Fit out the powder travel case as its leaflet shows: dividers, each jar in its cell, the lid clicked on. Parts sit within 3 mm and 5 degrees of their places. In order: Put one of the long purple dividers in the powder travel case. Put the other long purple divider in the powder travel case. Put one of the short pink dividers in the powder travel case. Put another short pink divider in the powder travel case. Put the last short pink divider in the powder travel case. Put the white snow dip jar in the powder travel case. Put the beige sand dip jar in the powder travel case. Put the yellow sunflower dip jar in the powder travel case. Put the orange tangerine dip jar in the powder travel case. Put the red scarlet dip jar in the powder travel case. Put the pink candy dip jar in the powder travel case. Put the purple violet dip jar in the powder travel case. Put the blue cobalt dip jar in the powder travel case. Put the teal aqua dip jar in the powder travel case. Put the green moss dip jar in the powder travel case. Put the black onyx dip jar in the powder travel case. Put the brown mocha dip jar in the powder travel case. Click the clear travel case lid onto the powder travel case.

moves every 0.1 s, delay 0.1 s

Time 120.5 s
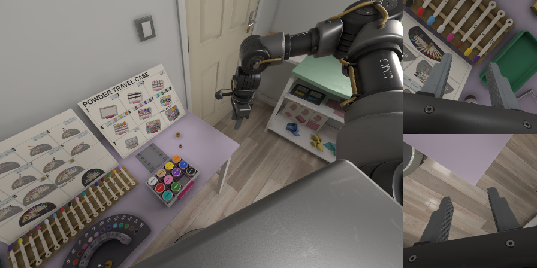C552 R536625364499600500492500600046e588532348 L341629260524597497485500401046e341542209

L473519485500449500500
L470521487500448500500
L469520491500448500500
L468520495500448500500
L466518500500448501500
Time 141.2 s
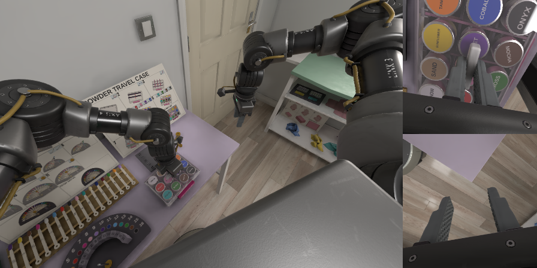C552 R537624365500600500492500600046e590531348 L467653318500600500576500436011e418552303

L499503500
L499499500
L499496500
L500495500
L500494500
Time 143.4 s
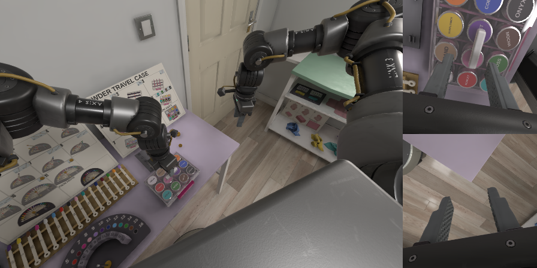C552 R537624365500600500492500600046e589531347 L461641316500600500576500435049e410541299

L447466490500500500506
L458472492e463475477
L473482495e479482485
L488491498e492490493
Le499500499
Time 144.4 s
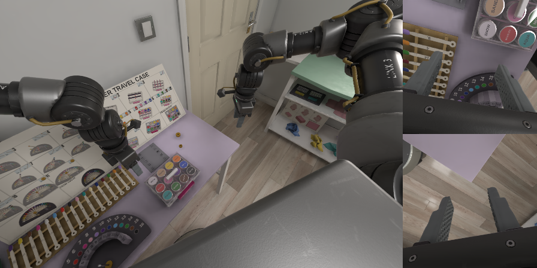C552 R537625365500600500492500600046e590532347 L438625312500600500576500436069e389528288

hold
hold
L500500500
hold
hold
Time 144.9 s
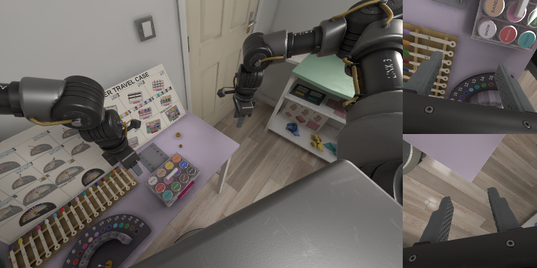C552 R537625365500600500492500600046e590532347 L438625312500600500576500436069e389528288

hold
hold
hold
hold
hold
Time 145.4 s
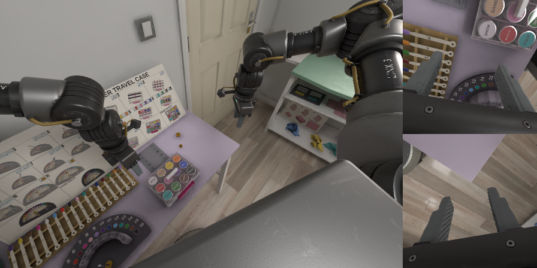C552 R537625365500600500492500600046e590532347 L438626312500600500576500436069e389528288

done
